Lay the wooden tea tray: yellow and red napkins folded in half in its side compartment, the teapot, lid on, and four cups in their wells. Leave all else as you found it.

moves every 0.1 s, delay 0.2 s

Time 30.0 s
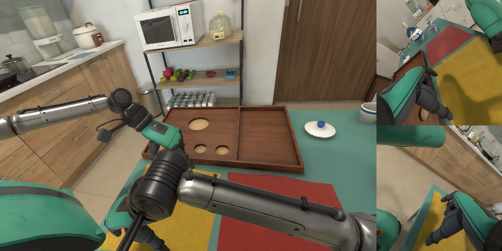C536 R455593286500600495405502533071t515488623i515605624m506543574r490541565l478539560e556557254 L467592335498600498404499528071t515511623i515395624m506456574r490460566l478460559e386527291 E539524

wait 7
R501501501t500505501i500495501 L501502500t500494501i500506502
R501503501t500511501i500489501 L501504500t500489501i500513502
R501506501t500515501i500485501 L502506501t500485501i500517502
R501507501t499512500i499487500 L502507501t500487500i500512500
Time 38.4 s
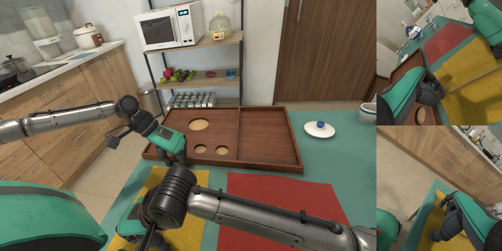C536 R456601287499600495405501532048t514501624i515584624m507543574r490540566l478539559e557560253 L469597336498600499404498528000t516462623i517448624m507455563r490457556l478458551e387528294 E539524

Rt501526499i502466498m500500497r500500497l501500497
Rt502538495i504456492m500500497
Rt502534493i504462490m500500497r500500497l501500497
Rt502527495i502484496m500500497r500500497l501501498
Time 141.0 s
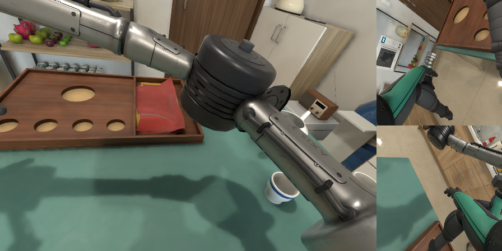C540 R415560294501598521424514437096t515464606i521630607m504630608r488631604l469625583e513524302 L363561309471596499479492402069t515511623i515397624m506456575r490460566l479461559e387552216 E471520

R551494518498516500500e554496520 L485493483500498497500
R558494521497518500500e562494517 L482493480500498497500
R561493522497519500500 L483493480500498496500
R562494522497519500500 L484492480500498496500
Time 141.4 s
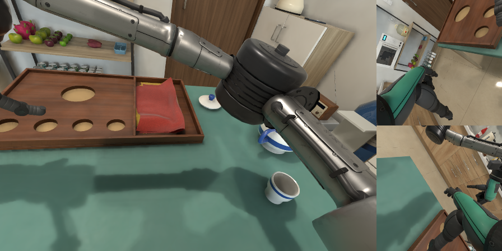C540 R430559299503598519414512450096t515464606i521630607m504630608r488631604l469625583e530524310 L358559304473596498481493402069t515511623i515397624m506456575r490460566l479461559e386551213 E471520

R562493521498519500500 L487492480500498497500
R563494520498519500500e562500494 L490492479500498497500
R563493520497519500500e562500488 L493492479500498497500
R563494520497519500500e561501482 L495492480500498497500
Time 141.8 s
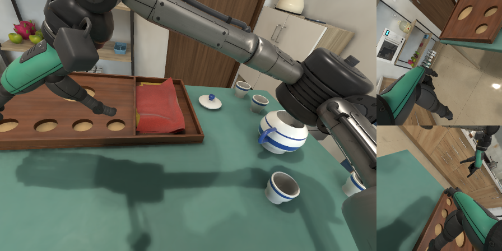C540 R455557308506599514404509474096t515464606i521630607m504630608r488631604l469625583e557524313 L352556295478598498483494402069t515511623i515397624m506456575r490460566l478461559e384550208 E471520

R563492520498519500500e558502477 L496492480500498497500
R564493519498519500500e557504472 L499493479500498496500
R564494518498519501500 L501494479500498496500
R564494517498518501500 L504493480500498496500
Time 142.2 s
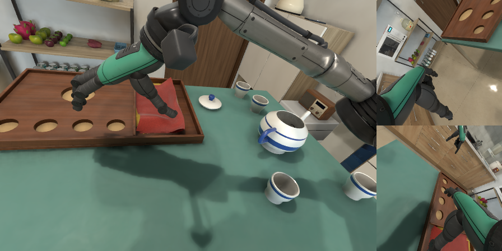C540 R481554316507599509400507501096t515464606i521630607m504630608r488631604l469625583e583524306 L350553287483599498486495401069t515511623i515397624m506456575r490460566l478461559e383549202 E471520

R564493517498518501500 L506492480500499497500
R565493516498518501500 L508493479500498497500
R565493516499518501500 L510493479500498496500
R565494515499518501500 L512493479500498496500
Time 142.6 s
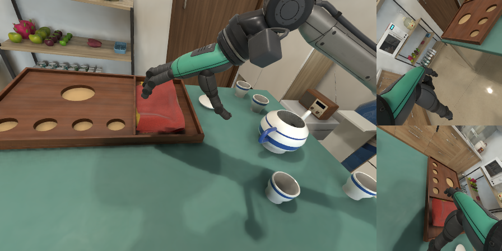C540 R507551324506600505404505528096t515464606i521630607m504630608r488631604l469625583e604527291 L351550278488599498488497401069t515511623i515397624m506456575r490460566l479461559e382549195 E471520

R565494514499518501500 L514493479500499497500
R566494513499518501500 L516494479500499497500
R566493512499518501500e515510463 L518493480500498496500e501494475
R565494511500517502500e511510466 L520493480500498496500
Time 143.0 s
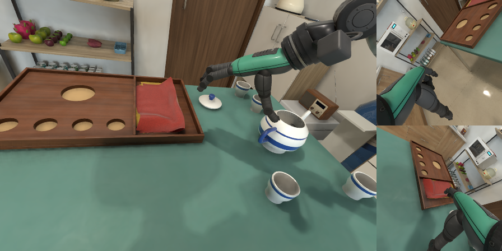C540 R534549330504600502415503552096t515464606i521630607m504630608r488631604l469625583e617531273 L357547270492600498491498400069t515511623i515397624m506456575r490460566l479461559e382549187 E471520

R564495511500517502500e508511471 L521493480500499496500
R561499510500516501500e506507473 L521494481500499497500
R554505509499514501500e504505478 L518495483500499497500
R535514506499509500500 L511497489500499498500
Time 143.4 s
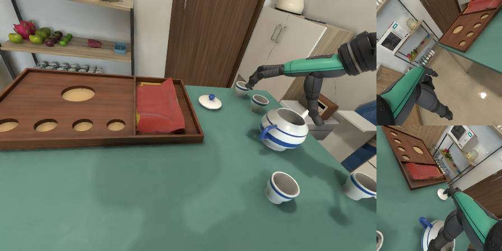C540 R561547335501600500430501572096t515464606i521630607m504630608r488631604l469625583e623535258 L365544262497600499493499400069t515511623i515397624m506456575r490460566l479461559e382547176 E471520

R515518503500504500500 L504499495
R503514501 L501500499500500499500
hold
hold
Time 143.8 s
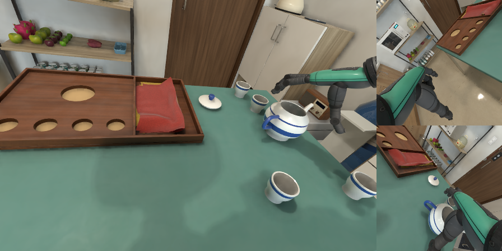C540 R577552338500600499441500581096t515464606i521630607m504630608r488631604l469625583e624537250 L370543257499600499494499400069t515511623i515397624m506456575r490460566l479461559e384548172 E471520

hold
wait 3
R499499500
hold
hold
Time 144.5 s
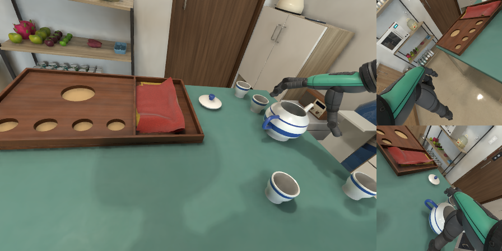C540 R577553338500600500441500581096t515464606i521630607m504630608r488631604l469625583e624537249 L370543257500600500494500400069t515511623i515397624m506456575r490460566l479461559e384548172 E471520

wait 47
R505499508500499500500
R511498518500497500500
R516497528500494500500
R519497533500493500500 L500500500
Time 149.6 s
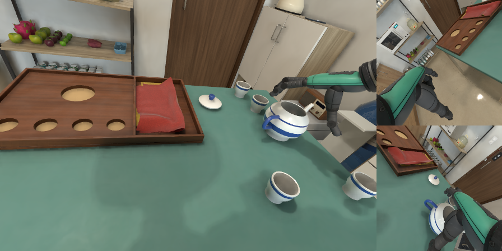C540 R577553339500600500441500580096t515464606i521630607m504630608r488631604l469625583e624537250 L370543257500600500494500400069t515511623i515397624m506456575r490460566l479461559e384548172 E471520

R516500528500494500500
R511504519501496499500
R505504508
R501501502
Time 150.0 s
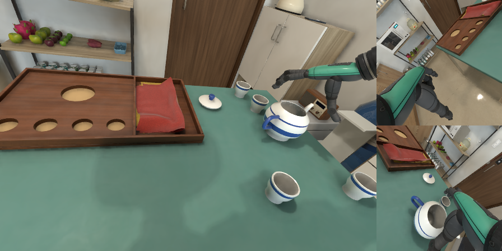C540 R584552351500600499434501575096t515464606i521630607m504630608r488631604l469625583e622534260 L370543257500600500494500400069t515511623i515397624m506456575r490460566l479461559e384548172 E471520

hold
R500499500500500500500
hold
hold
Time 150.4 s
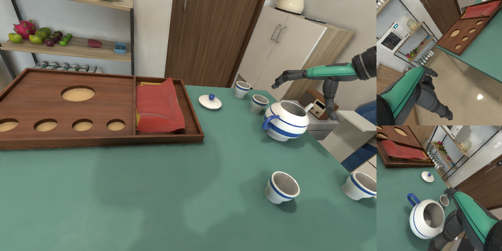C540 R585553354500600500432500574096t515464606i521630607m504630608r488631604l469625583e622534262 L370543257500600500494500400069t515511623i515397624m506456575r490460566l479461559e384548172 E471520

hold
R500509497
R499518496
R499525496
R500527498e502505492
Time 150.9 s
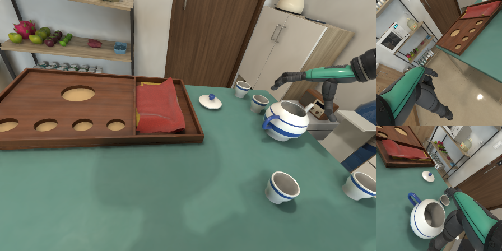C540 R585555353501600500432501574096t515464606i521630607m504630608r488631604l469625583e622534261 L370543257500600500494500400069t515511623i515397624m506456575r490460566l479461559e384548172 E471520

R500526499
R501521500
R500512500
hold
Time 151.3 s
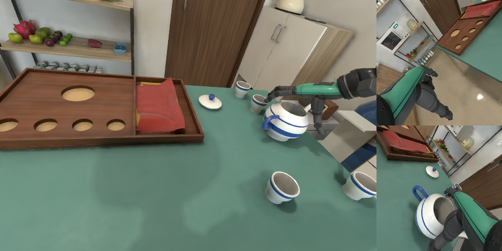C540 R585566352500600500432501574096t515464606i521630607m504630608r488631604l469625583e623535257 L370543257500600500494500400069t515511623i515397624m506456575r490460566l479461559e384548172 E471520

R500500499
hold
hold
R500500500t500504504i500495504m500496504r500496504l501498504
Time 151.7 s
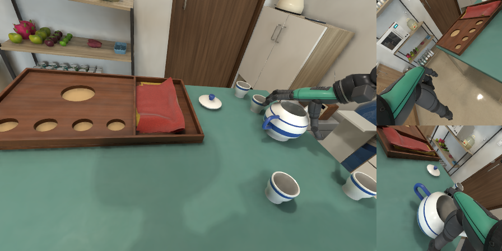C540 R585568352500600500432500574096t515464606i521630607m504630608r488631604l469625583e623535257 L370543257500600500494500400069t515511623i515397624m506456575r490460566l479461559e384548172 E471520

Rt500505505i500494505m500495505r500495505l501497505
Rt500504504m500495504r500495505
Rt500503503i500495504m500495504r500494505l501496504
Rt500502502i500495504m500495504r500494504l501495505
Rt500503502i500495504m500495504r500494504l501496504
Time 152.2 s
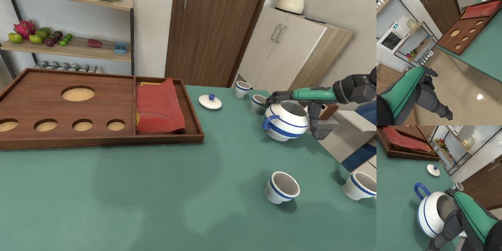C540 R585568352500600500432500574096t515468610i521625611m504626612r488627609l470622587e623535257 L370543257500600500494500400069t515511623i515397624m506456575r490460566l479461559e384548172 E471520

Rt500503502i500500499m500495504r500494504
Rt500503502i500501499m500495504r500495504l501497503
Rt500503502m499500500r500495503l501497503
Rt500503502m500500499r500495503l500496504
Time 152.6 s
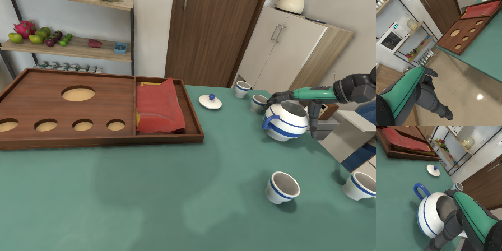C540 R585568352500600500432500574096t515471613i521622614m504620617r488619614l471617592e623535257 L370543257500600500494500400069t515511623i515397624m506456575r490460566l479461559e384548172 E471520

Rt500504503r500495503l500495504
Rt500504502r500496503l500495504
Rt500504502r500501499l500495503
Rl500495503
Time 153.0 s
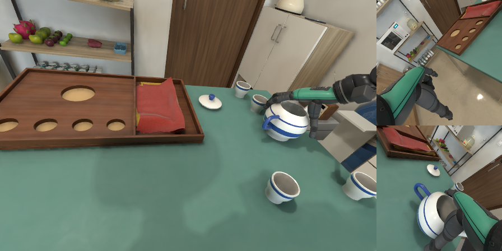C540 R585568352500600500432500574096t515475616i521623613m504621617r488614618l472613596e623535257 L370543257500600500494500400069t515511623i515397624m506456575r490460566l478461559e384548172 E471520

Rt500502501r500501499l500495503
Rt500502501l500496503
Rt500502501
Rt500502501
Rt500502501l500499501
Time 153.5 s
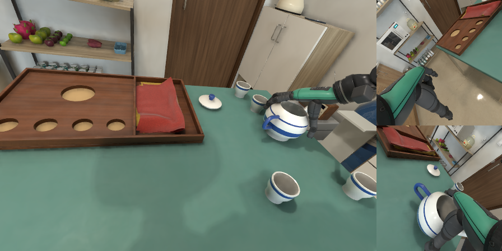C540 R585568352500600500432500574096t515480618i521623613m504621617r487615617l472605601e623535257 L370543257500600500494500400069t515511623i515397624m506456575r490460566l479461559e384548172 E471520

Rl500499501
Rt500501501
Rt500501501i500497502m500497501r500501499l500509493
Rt500514504i500491505m500494502r500500499
Rt501530505i499484507m500490503r500499500
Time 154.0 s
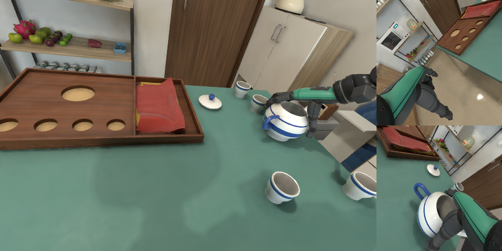C540 R585568352500600500432500574096t515482620i521623613m504621617r487615617l472603603e623535257 L370543257500600500494500400069t515511623i515397624m506456575r490460566l478461559e384548172 E471520

Rt501537504i499481507m500488503r500495502
Rt501531503m500488503r500496502
Rt500531502i499481506m500486503r500496501l499502498
Rr500497501
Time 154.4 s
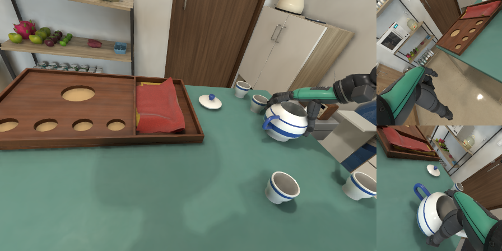C540 R585568352500600500432500574096t515491622i521618615m504619618r487613617l472609599e623535257 L370543257500600500494500400069t515511623i515397624m506456575r490460566l479461559e384548172 E471520

Rm500486503
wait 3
R501490500
R500478500
R495463500
R488455500
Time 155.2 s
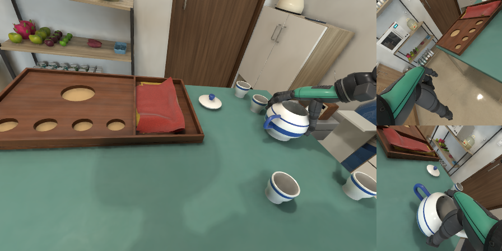C540 R585566352500600500432501574096t515491622i521617616m504618618r487612618l472609599e623535257 L370543257500600500494500400069t515511623i515397624m506456575r490460566l478461559e384548172 E471520

R473461502500502500500
R457474504500503500500
R447487504500504500500
R444495504500504500500
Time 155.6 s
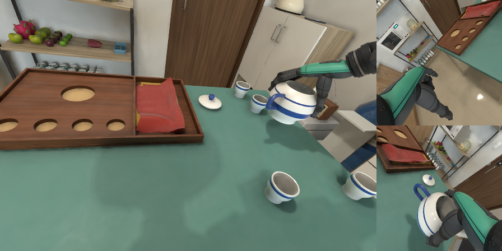C540 R577551353500600500434500575096t515491622i521617616m504618618r487612618l472609599e621533262 L370543257500600500494500400069t515511623i515397624m506456575r490460566l478461559e384548172 E471520

R444498504500504500500
R444498505501503501500t500533502i500483506r501498501
R444499505501503501500
R445499504500504500500
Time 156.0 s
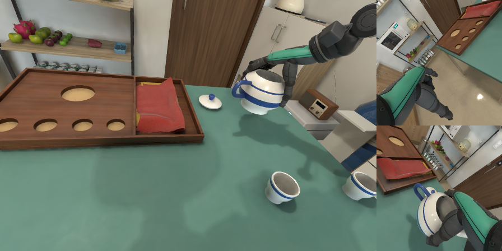C540 R554549355501600499438501579096t515491622i521617616m504618618r487612618l472609599e618531272 L370543257500600500494500400069t515511623i515397624m506456575r490460566l479461559e384548172 E471520

R444498504500504500500
R444498505501504501500e475492533
R445499505501503501500e471490531
R445498505501503500500
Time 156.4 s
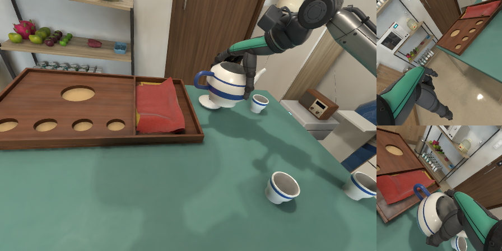C540 R530549356501600499443501582096t515491622i521617616m504618618r487612618l472609599e609529286 L370543257500600500494500400069t515511623i515397624m506456575r490460566l479461559e384548172 E471520

R445499505500504500500
R445499505500504500500
R445498505500504501500
R445498505501504501500e456491522
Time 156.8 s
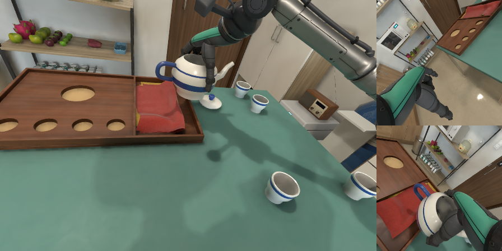C540 R507549359501600499447501585096t515491622i521617616m504618618r487612618l472609599e595526299 L370543257500600500494500400069t515511623i515397624m506456575r490460566l479461559e384548172 E471520

R445498506501504500500e453490519
R445498506501503500500e451491516
R445499506501503500500e450493512
R446500506501504501500e450494508
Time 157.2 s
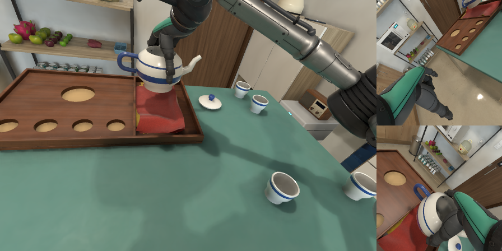C540 R484549361501600499452501588096t515491622i521617616m504618618r487612618l472609599e576523309 L370543257500600500494500400069t515511623i515397624m506456575r490460566l479461559e384548172 E471520

R450503504501504501500e451496505
R457509502501503500500e457500502
R473514499e475505501
R490516497e494506501
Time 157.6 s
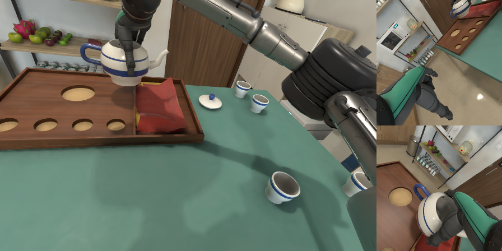C540 R462551363501600499457501590096t515491622i521617616m504618618r487612618l472609599e554520313 L370543257500600500494500400069t515511623i515397624m506456575r490460566l479461559e384548172 E471520

R501511497e503504501
R502503499
hold
hold
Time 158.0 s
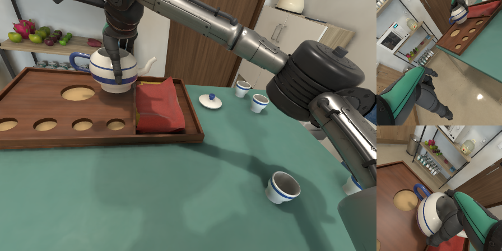C540 R457557362501600500458500591096t515491622i521617616m504618618r487612618l472609599e548522313 L370543257500600500494500400069t515511623i515397624m506456575r490460566l479461559e384548172 E471520

hold
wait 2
R501497499
hold
R501498499
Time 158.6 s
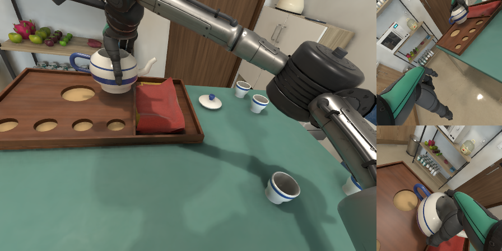C540 R457557362501600500458500591096t515491622i521617616m504618618r487612618l472610599e548522313 L370543257500600500494500400069t515511623i515397624m506456575r490460566l478461559e384548172 E471520

hold
hold
hold
R490500497501500498500
R478502495501500496500
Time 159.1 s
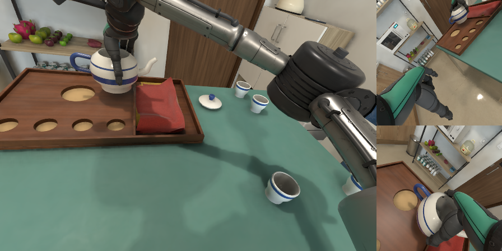C540 R458557362501600500458500591096t515491622i521617616m504618618r487612618l472610598e549522313 L370543257500600500494500400069t515511623i515397624m506456575r490460566l479461559e384548172 E471520

R466504491502500494500t499532502i500484506m500486504r501497501
R459505490504501493500
R456505489504500492500
R459506490504500493500
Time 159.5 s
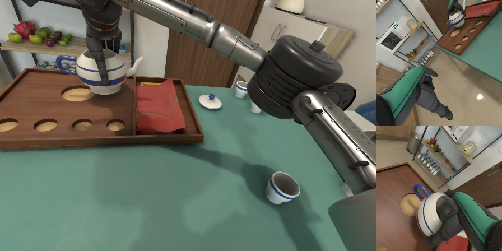C540 R448558360507600502458501591096t515491622i521617616m504618618r487612618l472610598e539521312 L370543257500600499494499400069t515511623i515397624m506456575r490460566l479461559e384548172 E471520

R472507493503500495500e464498484
R484509496502500497500
R493507498
R496508497
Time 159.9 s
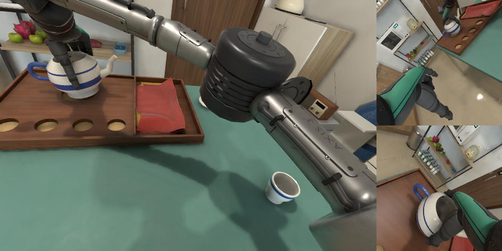C540 R434562356516599506458501591096t515490622i522617616m505618619r488612618l472610598e519521305 L370543257500600499494499400069t515511623i515397624m506456575r490460566l478461559e384548172 E471520

R495504497
R493501496
R495502497499500502500
R500503500498500505500
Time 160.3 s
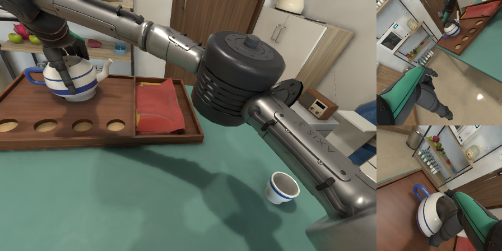C540 R431565355516598507458501591096t514490622i521617616m504618619r488612618l472610598e516522304 L370543257500600500494500400069t515511623i515397624m506456575r490460566l478461559e384549172 E471520

R505505502497500508500t502533502m500486503
R508507503496500510500
R507507503495500509500
R506506503496500507500
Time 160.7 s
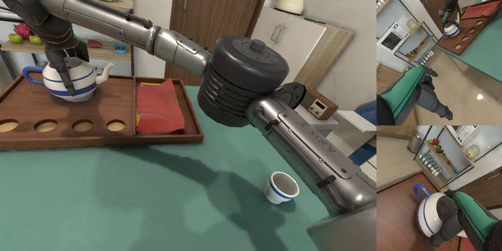C540 R431566356508600504458500591096t514490622i521617616m504618619r487612618l472610598e518524305 L370543257500600500494500400069t515511623i515397624m506456575r490460566l479461559e384549172 E471520

R504505502497500504500
hold
R502505501
hold
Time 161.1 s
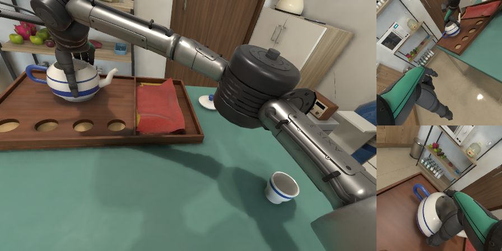C540 R432567356498600500458500591096t515490622i522617616m505617619r488612618l472610598e526526309 L370543257500600500494500400069t515511623i515397624m506456575r490460566l479461559e384549172 E471520

hold
R502503501t501530502i498486505m499488502r500498501
R502502501t500513502i499494502m500495501r500499500l500501500
Rt500499500i500501500m500501500r500501500
R502500501t499499499i500501499m500501499r500501499l500501499
R502491501t499498499i500501499m500501499r500502499l500502498
R501479500t499499499i500502498m500502498r500503498l500503498
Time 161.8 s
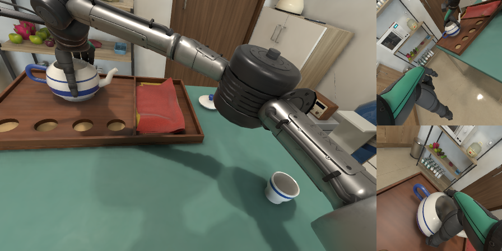C540 R432566356499600499458500591096t516489622i522618615m505618618r487612618l472611598e526526309 L370543257500600500494500400069t515511623i515397624m506456575r490460566l479461559e384549172 E471520

R501465500t500497499i500504497m500504497r500504497l500504497
R501458500t500489496i500508494m500509493r500511492l499509491e495478494
R500462499t500480489i499508494m500509492r500514489l499510490
R500472499t500481488m499507494r500512491
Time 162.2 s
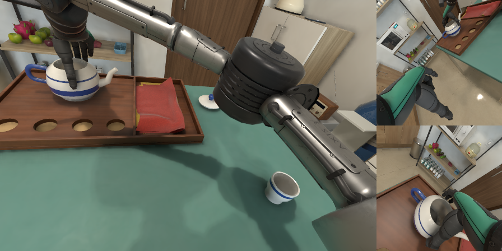C540 R433559356499600499458501591096t515486621i522621613m505621616r487615616l472614595e525523308 L370543257500600500494500400069t515511623i515397624m506456575r490460566l479461559e384548172 E471520

R500486500t498489491i499503498r500507495l499504495
Rt500496495r500503498l499504496
Rt500498497
hold
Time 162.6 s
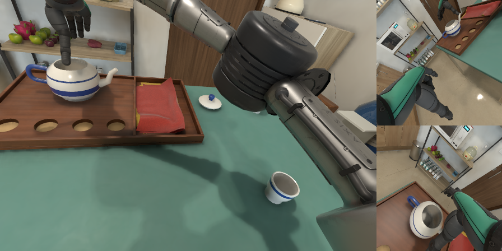C540 R433547356499600499458501591096t515466609i521629608m504630608r487630605l470622587e523517306 L370543257500600500494500400069t515511623i515397624m506456575r490460566l479461559e384549172 E471520

hold
hold
hold
hold
hold
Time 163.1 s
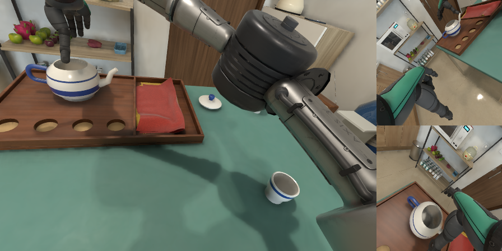C540 R433547356499600499458501591096t515464606i521629607m504630608r487631604l469625583e523517306 L370543257500600500494500400069t515511623i515397624m506456575r490460566l479461559e384548172 E471520

hold
Rt500501502i501498503m500499501r500499501
Rt502507508i502491509m501494506r499484506l500495506
Rt502514512i502480514m502486511r500437505l503463522
Rt501520513i502482512m502480514r502416476l508426510
Rt501517509i501485508r503433457l509423475
Rm501489506l506453456
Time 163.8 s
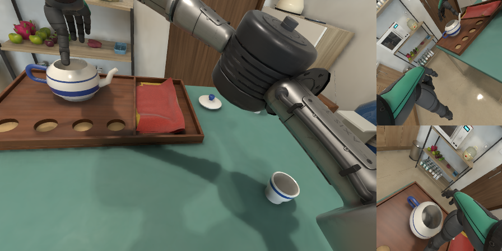C540 R433547356499600499458501591096t517473616i523616619m505621616r487588614l471603601e523517306 L370543257500600500494500400069t515511623i515397624m506456575r490460566l479461559e384548172 E471520

Rt500505502
Rt499501501i500499501l501499491
Rt498500500r501500498l501500498
R504500501500499500500t498510501i500489501m500494500r500500496l500500498
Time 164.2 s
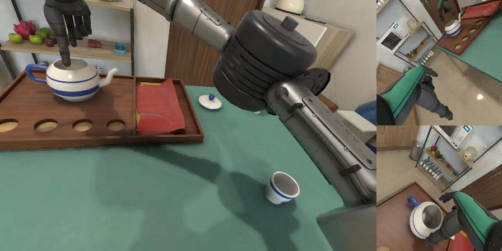C540 R433547356499600499458501591096t517488623i524606624m506607625r490540570l478539562e523517306 L370543257500600500494500400069t515511623i515397624m506456575r490460566l478461559e384548172 E471520

R514501505t499513501i500485501m500488500r500500496
R527502511500498500500t500515501m500487500
R541502517500497500500i500490500m500487501
R551503520500495500500i500488500m500487500
